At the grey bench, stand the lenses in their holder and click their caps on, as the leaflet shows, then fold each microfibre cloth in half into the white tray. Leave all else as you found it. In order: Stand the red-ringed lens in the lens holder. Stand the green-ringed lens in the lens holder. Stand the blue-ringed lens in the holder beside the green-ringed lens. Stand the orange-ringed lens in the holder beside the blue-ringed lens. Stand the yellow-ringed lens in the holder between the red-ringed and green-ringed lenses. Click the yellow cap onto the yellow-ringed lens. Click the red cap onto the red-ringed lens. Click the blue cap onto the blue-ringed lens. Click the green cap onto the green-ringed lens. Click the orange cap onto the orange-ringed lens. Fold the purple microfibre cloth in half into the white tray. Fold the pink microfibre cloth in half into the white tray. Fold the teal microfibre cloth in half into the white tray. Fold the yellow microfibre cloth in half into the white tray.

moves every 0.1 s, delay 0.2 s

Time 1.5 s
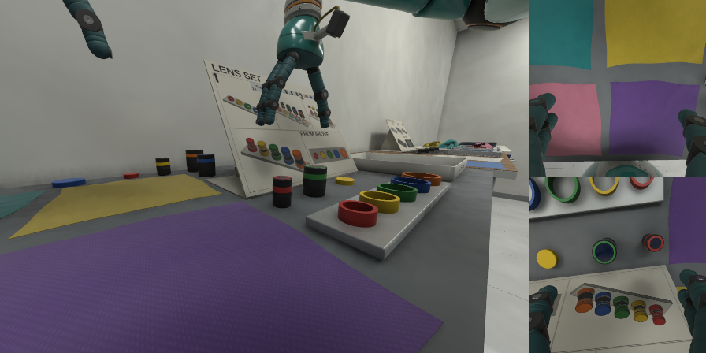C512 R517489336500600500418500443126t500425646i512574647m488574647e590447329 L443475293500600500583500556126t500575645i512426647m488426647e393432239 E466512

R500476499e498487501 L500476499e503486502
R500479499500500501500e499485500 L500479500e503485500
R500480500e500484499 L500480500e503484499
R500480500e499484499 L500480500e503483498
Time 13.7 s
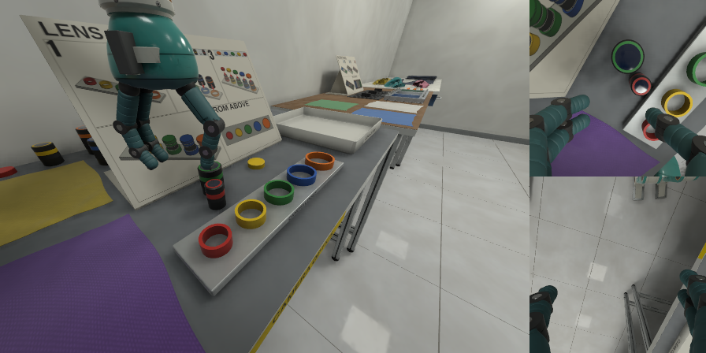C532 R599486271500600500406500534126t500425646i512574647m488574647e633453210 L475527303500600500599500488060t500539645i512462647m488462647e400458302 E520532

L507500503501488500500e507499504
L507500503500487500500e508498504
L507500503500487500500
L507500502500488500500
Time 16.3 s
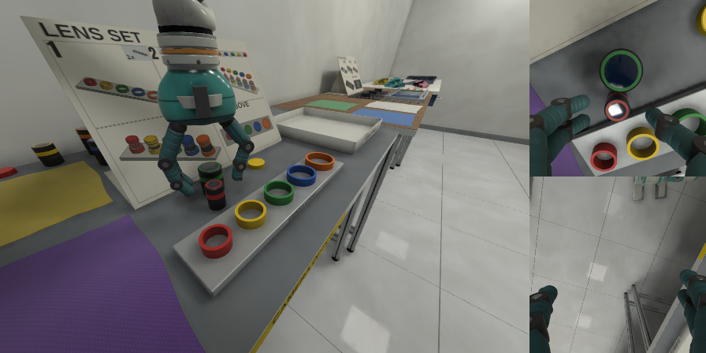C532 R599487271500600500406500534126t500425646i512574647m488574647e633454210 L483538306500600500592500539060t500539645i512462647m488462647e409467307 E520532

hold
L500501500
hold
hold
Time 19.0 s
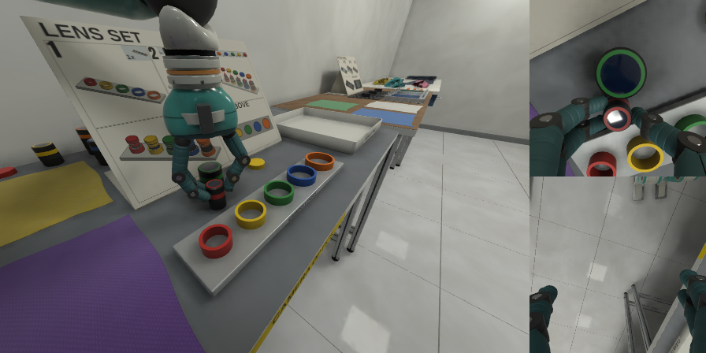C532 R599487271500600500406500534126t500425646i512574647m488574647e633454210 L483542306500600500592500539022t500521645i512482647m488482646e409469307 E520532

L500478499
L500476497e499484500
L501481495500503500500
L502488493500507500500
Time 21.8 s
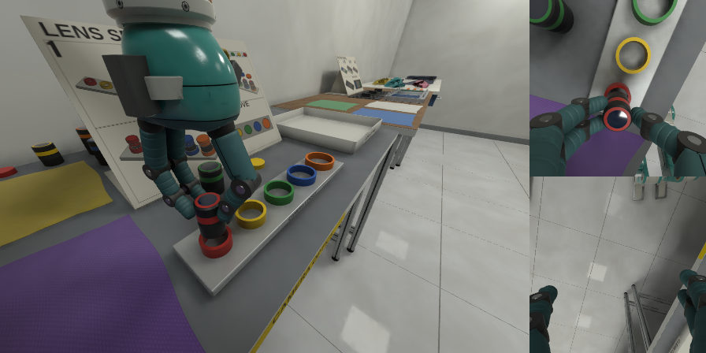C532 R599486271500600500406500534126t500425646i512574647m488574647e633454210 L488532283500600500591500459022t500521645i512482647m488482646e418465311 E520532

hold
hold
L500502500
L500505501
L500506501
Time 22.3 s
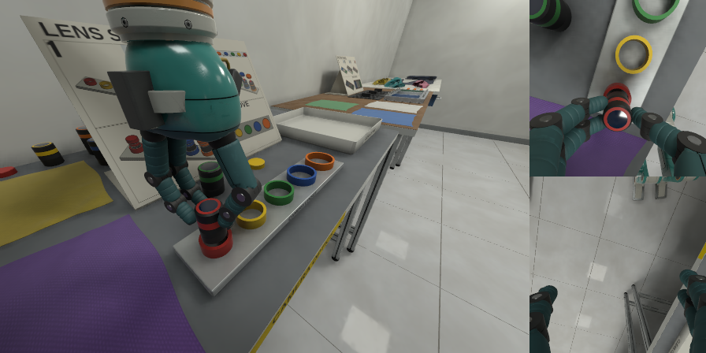C532 R599486271500600500406500534126t500425646i512574647m488574647e633454210 L488533283500600500591500459022t500521645i512482647m488482646e419466311 E520532

L500506500
L500506500
L500506500
L500506500
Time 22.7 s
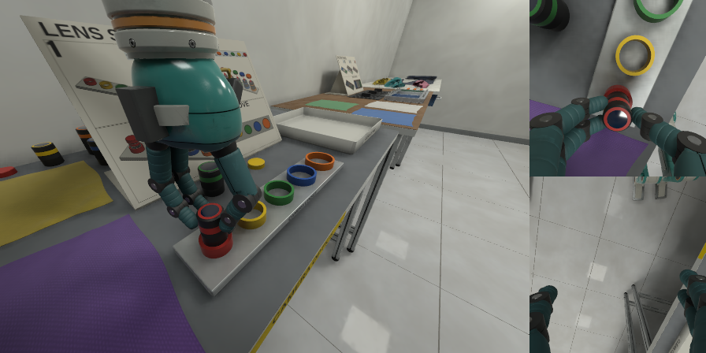C532 R599486271500600500406500534126t500425646i512574647m488574647e633454210 L488535283500600500591500460022t500521645i512482647m488482646e419468311 E520532

L500506500
hold
hold
L500502500t500494498i500505499m500504499
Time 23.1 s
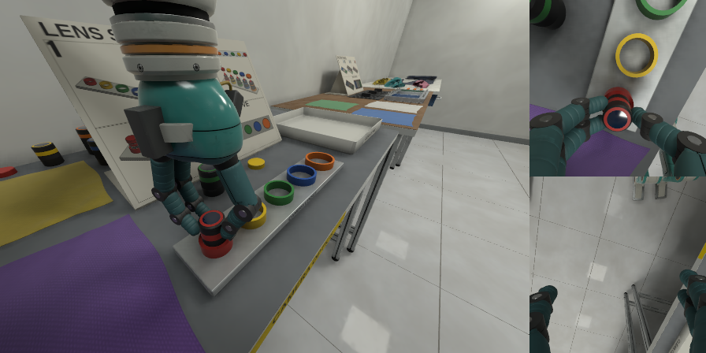C532 R599486271500600500406500534126t500425646i512574647m488574647e633454210 L488538283500600500591500459022t500521645i512482646m488482646e419470311 E520532

Lt500498500i500502500m500501500
Lt500501500i500499500m500499500
Lt500502500i500498500m500498500
Lt500503500i500497500m500497500
L500500500t500504500i500496500m500496500
Lt500510500i500489500m500490500
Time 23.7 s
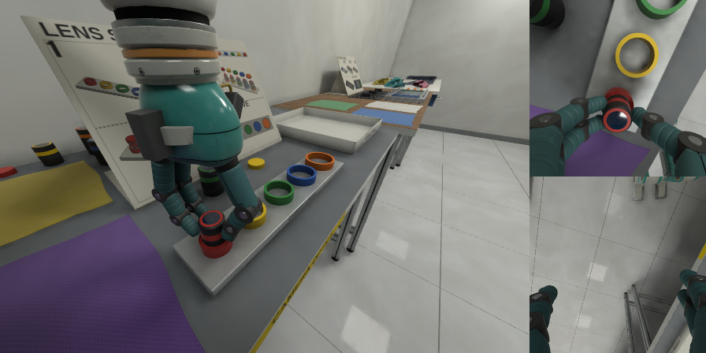C532 R599487271500600500406500534126t500425646i512574647m488574647e633454210 L488539283500600500591500459026t500523645i512480647m488480646e419470311 E520532

Lt500507500i500491500
Lt500505500m500493500
hold
hold
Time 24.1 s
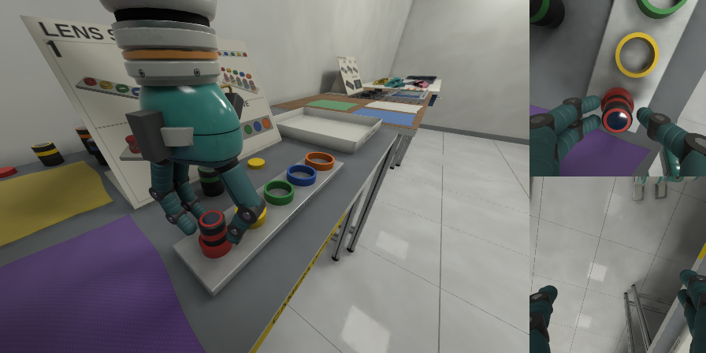C532 R599486271500600500406500534126t500425646i512574647m488574647e633454210 L488538283500600500591500460043t500531645i512471647m488471647e419470311 E520532

hold
L500493500t500504500i500496500m500496500
L500484500t500513500i500487500m500487500
L500476499t500513500m500487500
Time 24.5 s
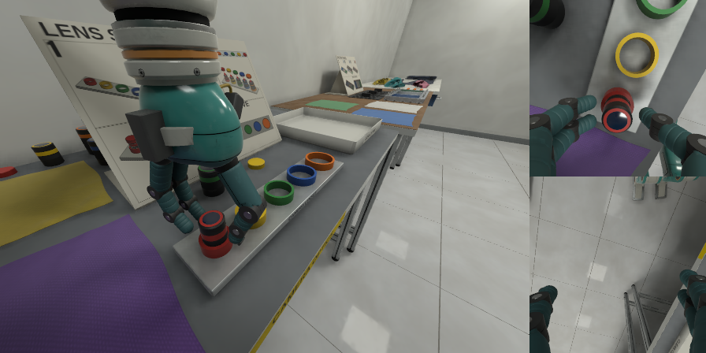C532 R599486271500600500406500534126t500425646i512574647m488574647e633454210 L488537283500600500591500460046t500532645i512469647m488469647e418469311 E520532

L499472501
L497473509500502501500
L495478517500503501500
L493487525499504500500
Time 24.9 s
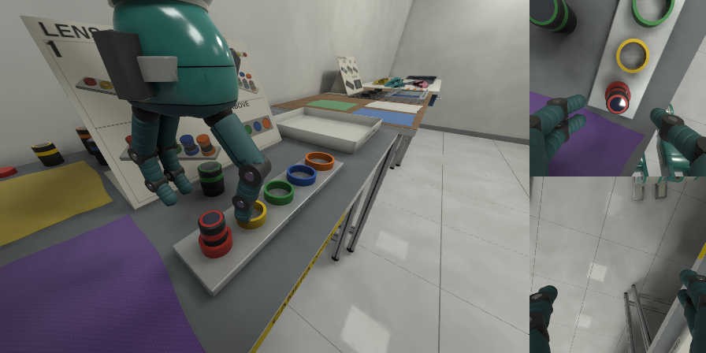C532 R599486271500600500406500534126t500425646i512574647m488574647e633454210 L488527284500600501591500459070t500544645i512458647m488457647e418464311 E520532

L492495530499505500500e482490492
L492499532500505500500
L492499532501505500500
L491499531500504500500
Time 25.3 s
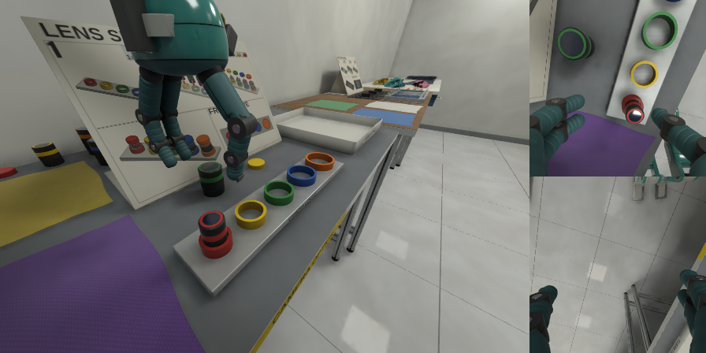C532 R599486271500600500406500534126t500425646i512574647m488574647e633454210 L484523296500600500588500453071t500545645i512457647m488456647e412458308 E520532

L491498531500504500500
L492500529501505500500
L493502526501505500500
L495506519
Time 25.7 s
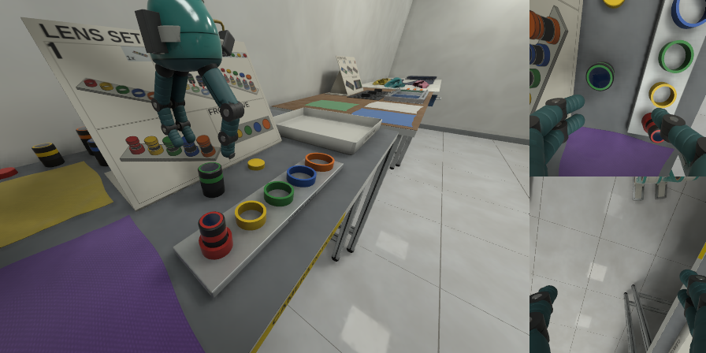C532 R599487271500600500406500534126t500425646i512574647m488574647e633454210 L481523309500600500585500447072t500545645i512457647m488456647e406457305 E520532

L497510511500501500500
L499512505
L500512502
L500508500
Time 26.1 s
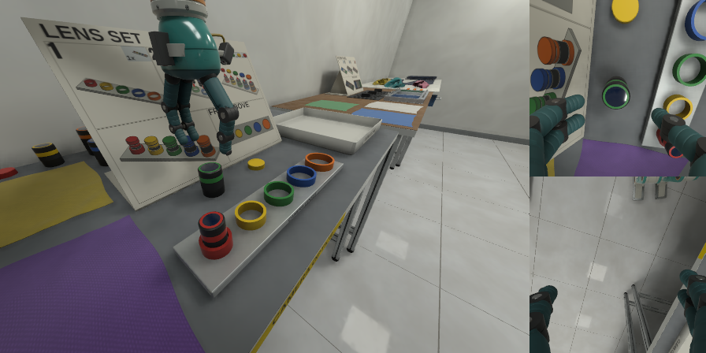C532 R599487271500600500406500534126t500425646i512574647m488574647e633454210 L479526316500600500583500444072t500545645i512457647m488456647e405459305 E520532

hold
hold
hold
L500506500
L500511500
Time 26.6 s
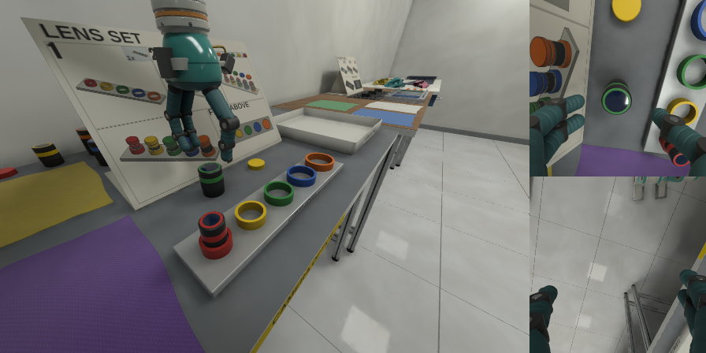C532 R599487271500600500406500534126t500425646i512574647m488574647e633454210 L479528317500600500583500444072t500545645i512457647m488456647e405460305 E520532

L499513500
L500513500
L500514500
L500514500
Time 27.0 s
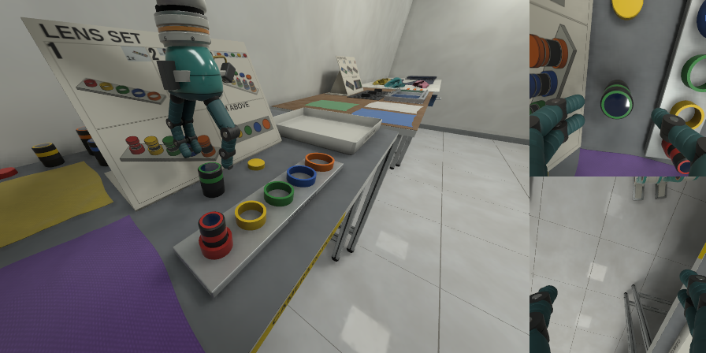C532 R599487271500600500406500534126t500425646i512574647m488574647e633454210 L479532317500600500583500444072t500545645i512457647m488456647e405462305 E520532

L500513500
L500512500
L500507500
L500502500
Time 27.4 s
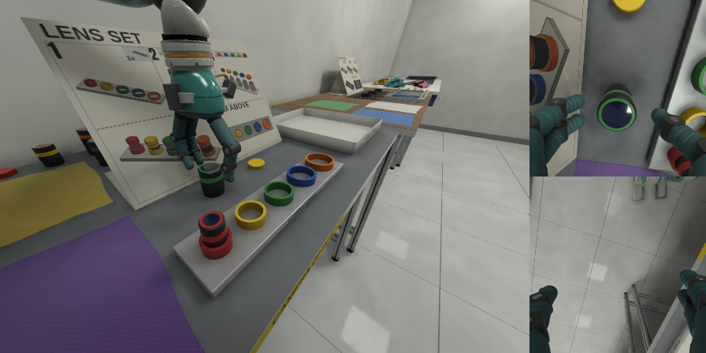C532 R599487271500600500406500534126t500425646i512574647m488574647e633454210 L479538317500600500583500444072t500545645i512457647m488456647e406465305 E520532

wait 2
Lt500495500i500505500m500505500
hold
Lt500495500m500505500
Lt500495500i500505500m500505500
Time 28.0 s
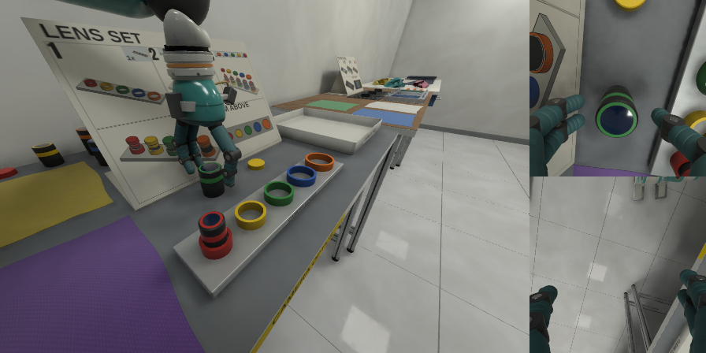C532 R599487271500600500406500534126t500425646i512574647m488574647e633454210 L479540317500600500583500444068t500543645i512459647m488458647e406466305 E520532

Lt500495500i500505500m500505500
Lt500495500i500505500m500505500
Lt500495500i500505500m500505500
Lt500495500i500505500m500505500
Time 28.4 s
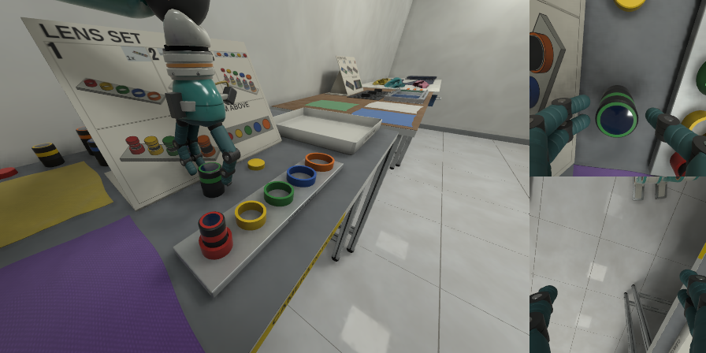C532 R599487271500600500406500534126t500425646i512574647m488574647e633454210 L479540317500600500583500444058t500538645i512464647m488463647e406466305 E520532

Lt500495500i500506500m500505500
Lt500495500i500506500m500505500
Lt500495500i500506500m500505500
Lt500495500i500506500m500505500
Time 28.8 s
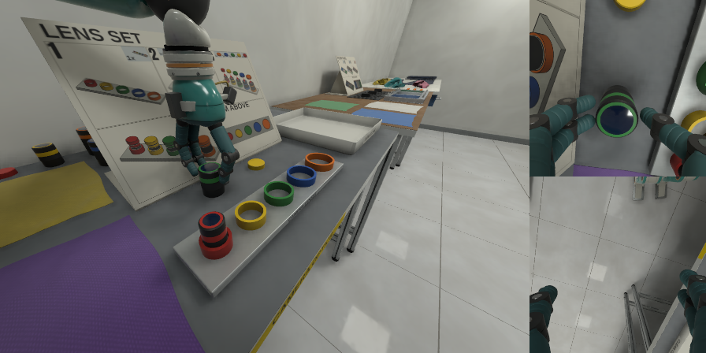C532 R599487271500600500406500534126t500425646i512574647m488574647e633454210 L479540317500600500583500444046t500532645i512469647m488469647e406466305 E520532

Lt500495500i500506500m500505500
Lt500501500i500501499m500505500
Lt500499500i500502499m500501500
Lt500495499i500505499m500503499
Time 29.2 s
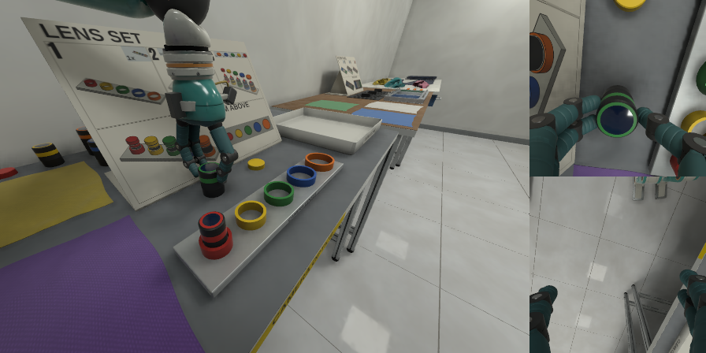C532 R599487271500600500406500534126t500425646i512574647m488574647e633454210 L479540317500600500583500444036t500527646i512474647m488474647e406466305 E520532

Lt500491498i500507499m500504499
Lt500493498i500506499m500504499
hold
Li500506498
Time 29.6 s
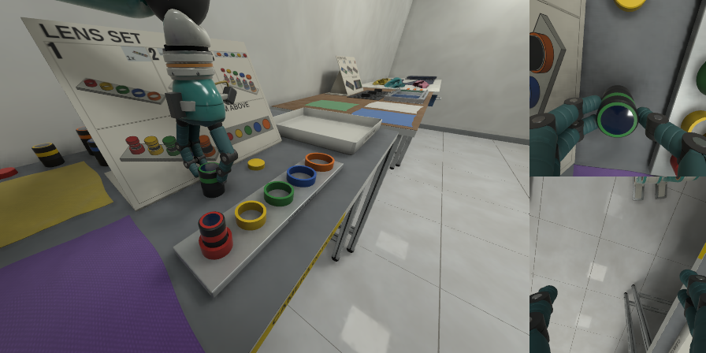C532 R599487271500600500406500534126t500425646i512574647m488574647e633454210 L479540317500600500583500444035t500527645i512475647m488475647e406466305 E520532

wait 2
L500493500t500493499m500505499
L500485500t500493498
L500478500i500507498e499485500
L502475499t500492498
L509477497m500506499
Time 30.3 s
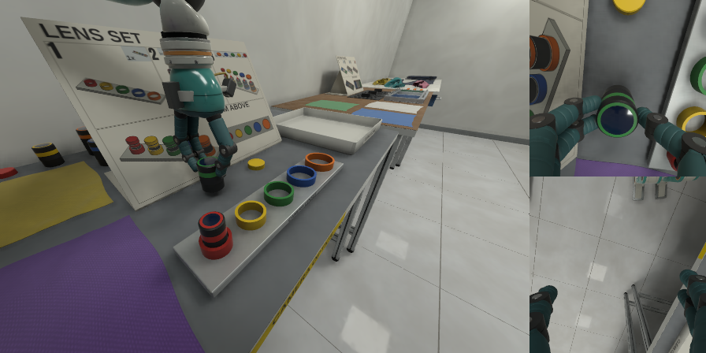C532 R599487271500600500406500534126t500425646i512574647m488574647e633454210 L479536317500600500583500444035t500527646i512475647m488475647e406465305 E520532

L517482495t500491497i500508498m500506498
L524491494
L527497493
L528500493
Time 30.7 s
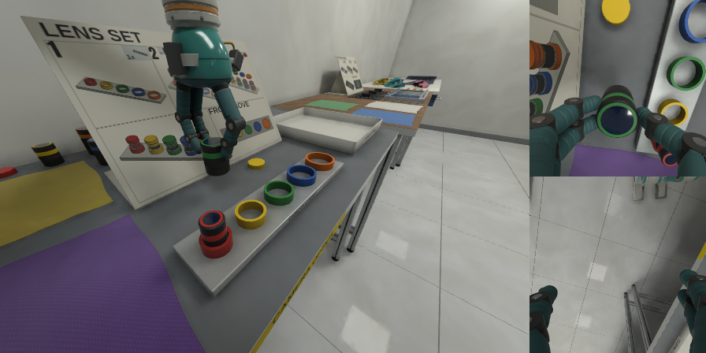C532 R599486271500600500406500534126t500425646i512574647m488574647e633454210 L484527315500600500583500444035t500527645i512475647m488475647e408460307 E520532

L528500493
L528500492
L527499492
L526500493
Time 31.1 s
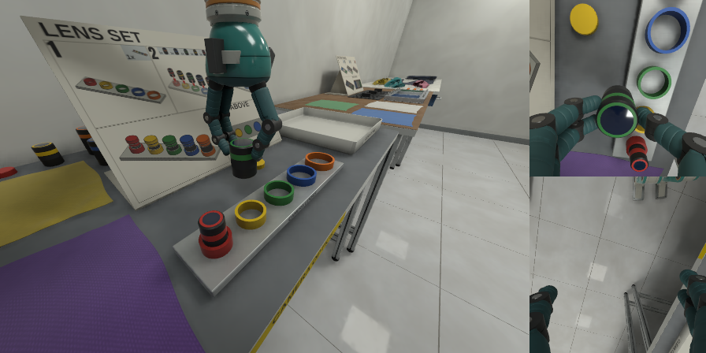C532 R599487271500600500406500534126t500425646i512574647m488574647e633454210 L496527312500600500583500444034t500526645i512475647m488475646e420462311 E520532

L523501494
L518503495
L512506497
L505509498
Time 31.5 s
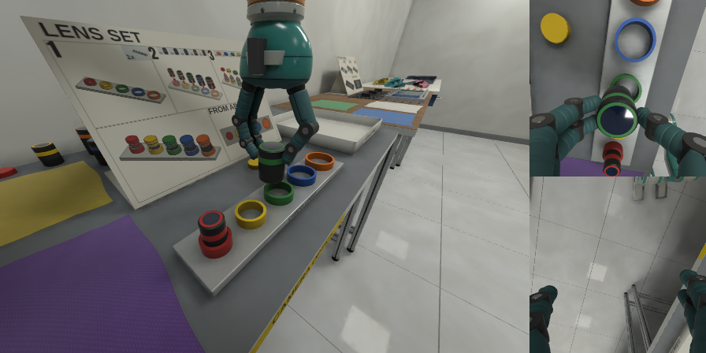C532 R599487271500600500406500534126t500425646i512574647m488574647e633454210 L507527309500600500583500444034t500526645i512475647m488475646e431464314 E520532

L501510499
hold
L500501500
hold
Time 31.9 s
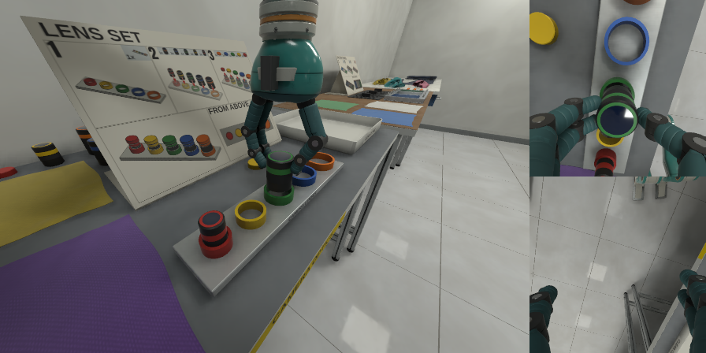C532 R599487271500600500406500534126t500425646i512574647m488574647e633454210 L509531308500600500583500444034t500526645i512475647m488475646e435467314 E520532

hold
L500502501
L500504501
L500505500
L500505500
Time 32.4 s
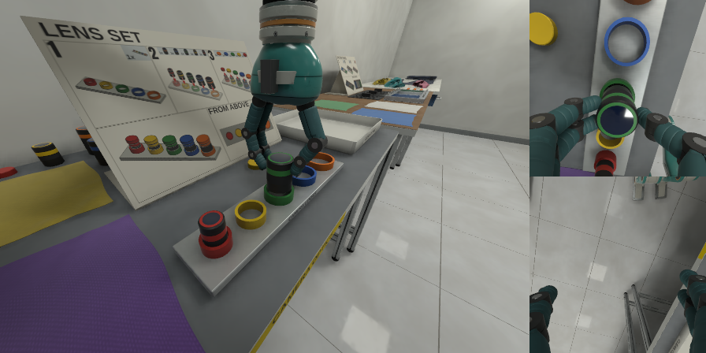C532 R599487271500600500406500534126t500425646i512574647m488574647e633454210 L509532308500600500583500444034t500526645i512475647m488475646e435467314 E520532

L500505500
L500505500
L500505500
L500505500
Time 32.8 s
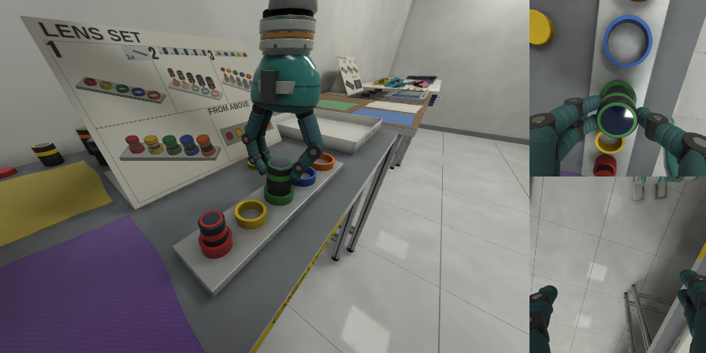C532 R599487271500600500406500534126t500425646i512574647m488574647e633454210 L509534308500600500583500444034t500526645i512475647m488475646e435469314 E520532

L500505500
L500505500
hold
hold
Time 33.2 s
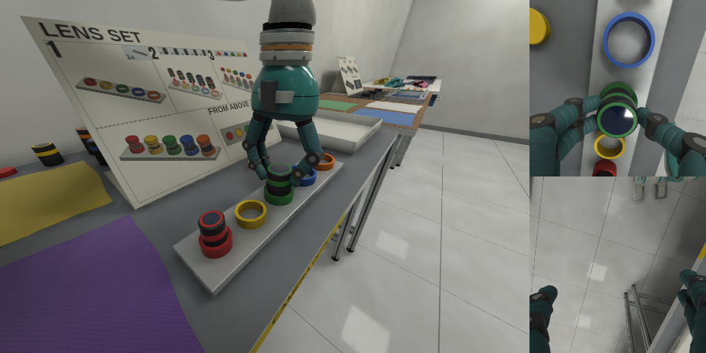C532 R599486271500600500406500534126t500425646i512574647m488574647e633454210 L509537309500600500583500444034t500526645i512475647m488475646e435470314 E520532

Lt500489497i500509498m500508498
Lt500481494i500516496m500515496
Lt500473489i500522493m500520493
Lm500520493
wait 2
L500503500
L500504500
L499505500
L499506500
L499507500
L499508500
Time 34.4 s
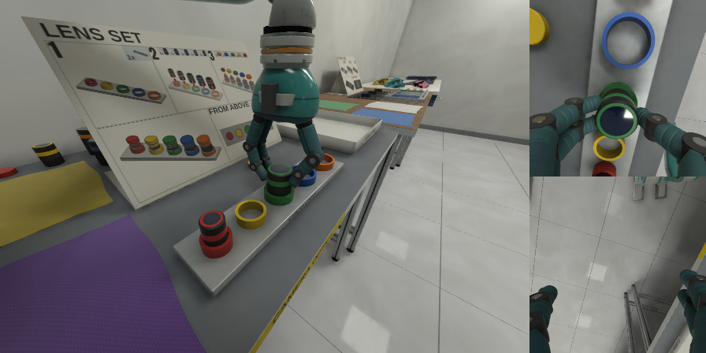C532 R599487271500600500406500534126t500425646i512574647m488574647e633454210 L509537309500600501583500444032t500525644i512476646m488476646e435470314 E520532

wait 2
L499507500t500487496i500511497m500511497
L499506500t500501500i500501500m500501500
L499504500t500502500i500499500m500499500
L499503500t500502500i500498500m500498500e500497500
L500499500t500503500i500496500m500496500
L500497500t500507500i500491500m500492500
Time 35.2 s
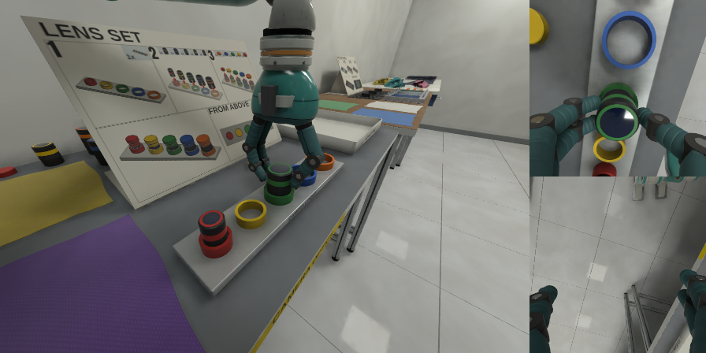C532 R599487271500600500406500534126t500425646i512574647m488574647e633454210 L509538309500600500583500444037t500528645i512474647m488474646e435470314 E520532

L500498499t500510501i500490500m500490501
Lt500507501
hold
Lt500501500
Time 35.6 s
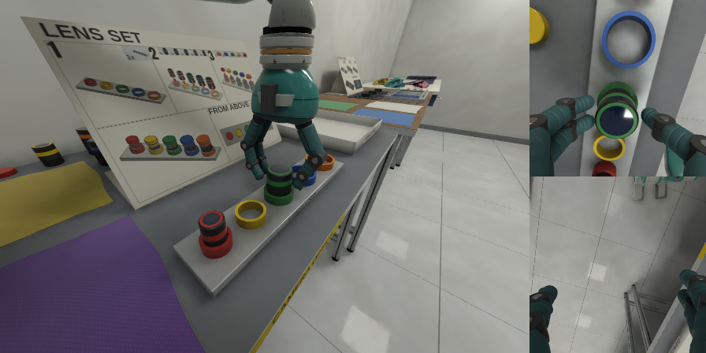C532 R599487271500600500406500534126t500425646i512574647m488574647e633454210 L509537308500600500583500444053t500536645i512466647m488466646e435469314 E520532

Lt500501500
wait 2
L500493500t500508500i500492500m500492500
L500484500t500509500i500491500m500491500
L500474500t500508500
L498468500
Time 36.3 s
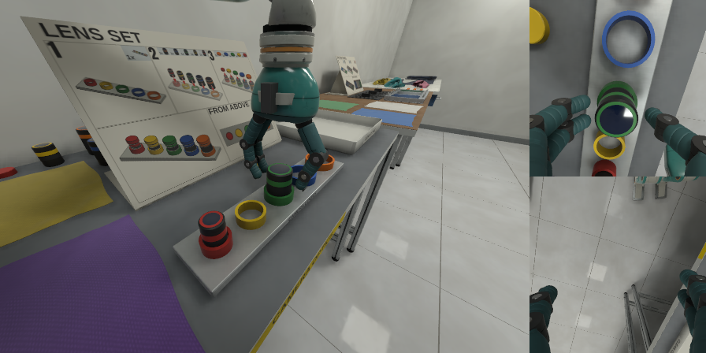C532 R599487271500600500406500534126t500425646i512574647m488574647e633454210 L509536308500600500583500444060t500539646i512462647m488462647e435468314 E520532

L492464499
L485463498500499500500
L480469498500493500500
L477476497500487500500
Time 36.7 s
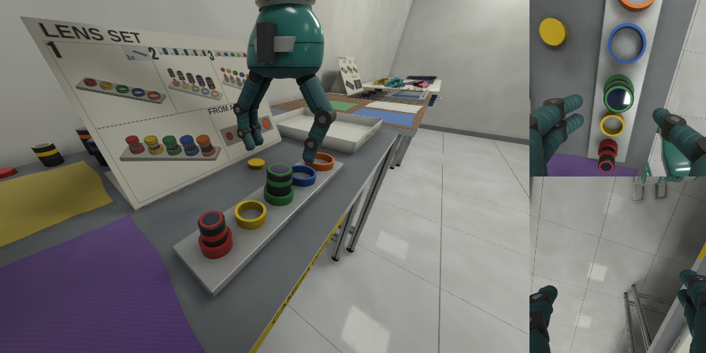C532 R599487271500600500406500534126t500425646i512574647m488574647e633454210 L507520308500600500583500444075t500547646i512455647m488455647e431459314 E520532

L472481496499484500500
L468482496499483500500
L465483496500483501500
L464483495500483501500
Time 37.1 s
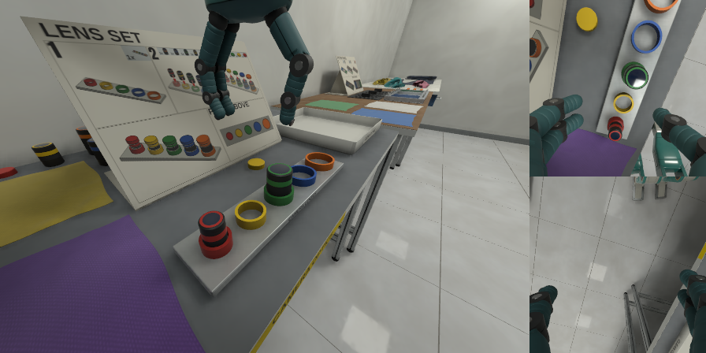C532 R599487271500600500406500534126t500425646i512574647m488574647e633454210 L497510307501600500591500459075t500547646i512455647m488455647e422454312 E520532

L463483495499483500500
L463483496499484500500
L463483496500484500500e465482474
L463483495500483501500
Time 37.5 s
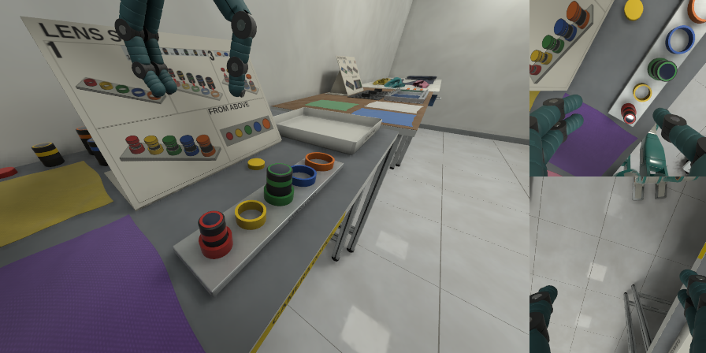C532 R599487271500600500406500534126t500425646i512574647m488574647e633454210 L482503305501600500599500484075t500547646i512455647m488455647e406449304 E520532

L463484495499483501500
L463486496499483500500
L462487496500484500500
L461488495500484500500
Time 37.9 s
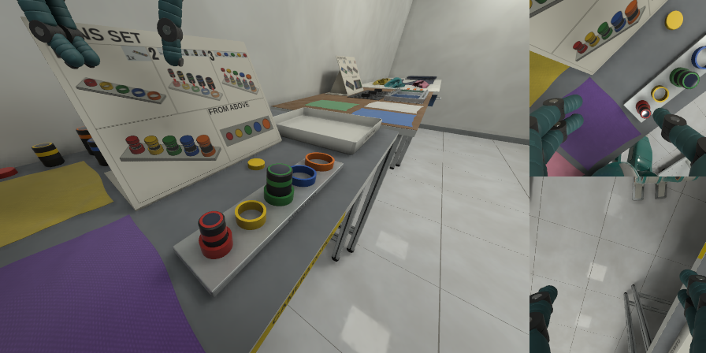C532 R599487271500600500406500534126t500425646i512574647m488574647e633454210 L463494303500600500599500513075t500547646i512455647m488455647e387441288 E520532

L460491495500483501500
L459493495500483501500
L458495496499483500500
L458496496499484500500
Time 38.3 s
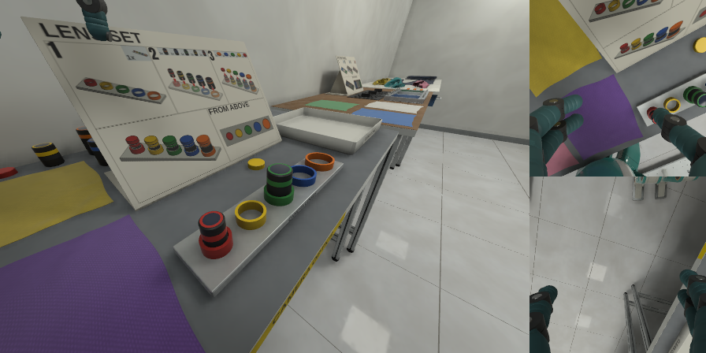C532 R599487271500600500406500534126t500425646i512574647m488574647e633454210 L446490301500600501593500538075t500547646i512455647m488455647e375436269 E520532

L459497496500484500500e487495454
L459498496500483500500
L460500499500483501500
L462502503500483501500
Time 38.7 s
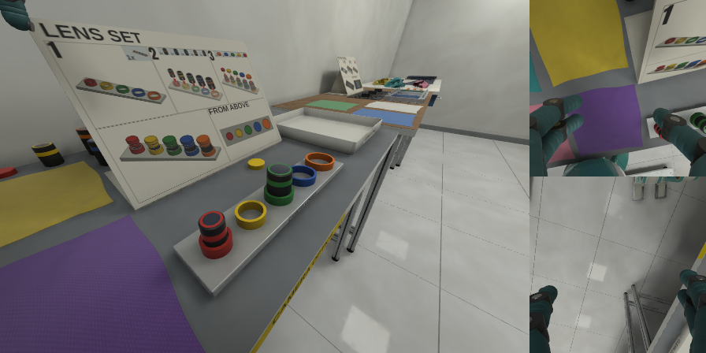C532 R599487271500600500406500534126t500425646i512574647m488574647e633454210 L427488299501600500580499560075t500547646i512455647m488455647e369433248 E520532

L466503508500484500500
L469505511500484500500
L473507514500483501500
L476508517500483501500e500501504
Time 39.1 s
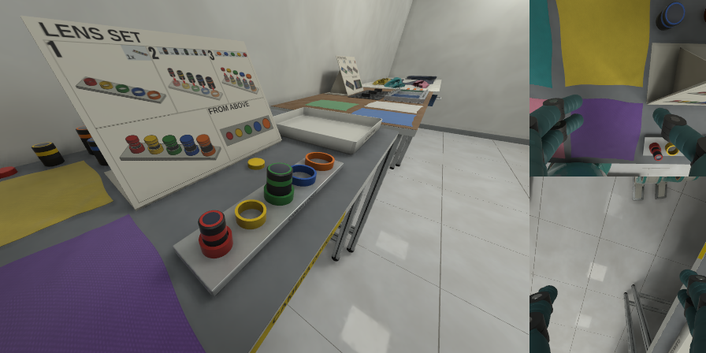C532 R599486271500600500406500534126t500425646i512574647m488574647e633454210 L411489301501600500562499578075t500547646i512455647m488455647e369431238 E520532

L479510520500484500500
L480512522500484500500
L482512524500483501500
L486512525501483500500
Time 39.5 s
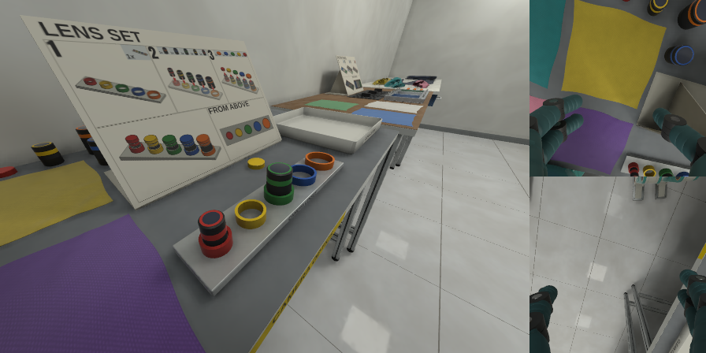C532 R599486271500600500406500534126t500425646i512574647m488574647e633454210 L402492308501600500544500590075t500547646i512455647m488455647e369431240 E520532

L490513525501483500500
L493514525500484500500
L497516529500485500500
L502519533501486501500
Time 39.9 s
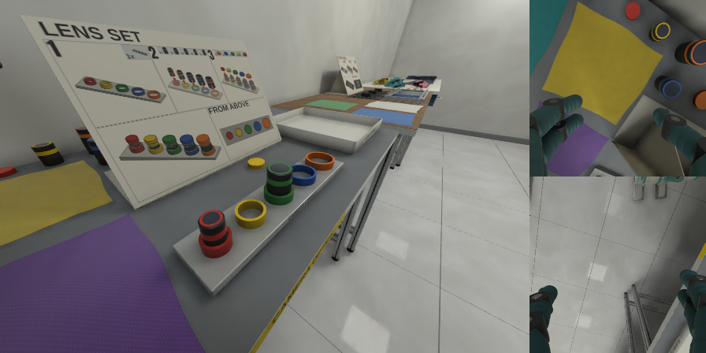C532 R599486271500600500406500534126t500425646i512574647m488574647e633453210 L395498320500600500516500599075t500547646i512455647m488455647e370432251 E520532

L510520534501488501500
L516520533500490500500
L518519531500490500500
L517518526501490500500
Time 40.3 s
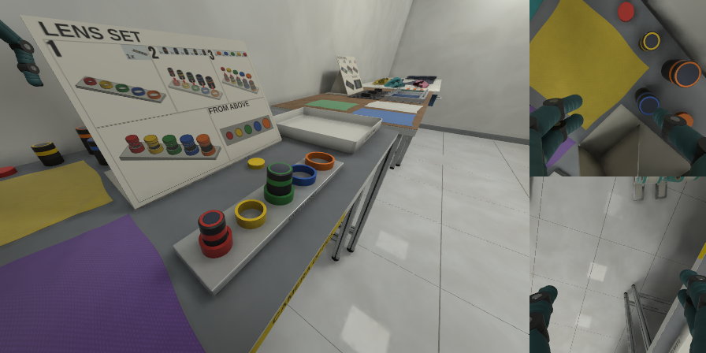C532 R599486271500600500406500534126t500425646i512574647m488574647e633454210 L396506332500600500497500600075t500547646i512455647m488455647e372436262 E520532

L514516520501492500500
L510514514500495500500
L507512511500497500500
L506513508501499500500
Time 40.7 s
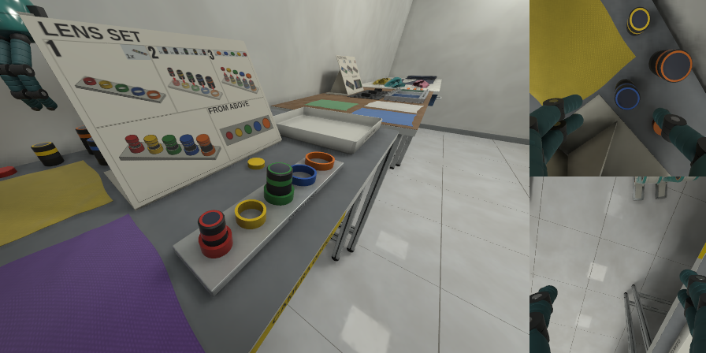C532 R599486271500600500406500534126t500425646i512574647m488574647e633454210 L404515344500600500482500598075t500547646i512455647m488455647e377444276 E520532

L504515505
L502516502
L500515501
L500513500
